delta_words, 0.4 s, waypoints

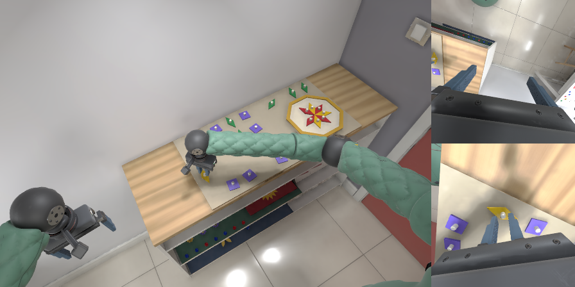R -122 943 527, 0 100 0, -92 0 39, 23. L -376 667 185, 0 100 0, -83 0 -55, 110. Base. Camera 990, -6 82 57, 100 8 0

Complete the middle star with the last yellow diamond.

R down 18 tipright 1 L right 0 B500500500
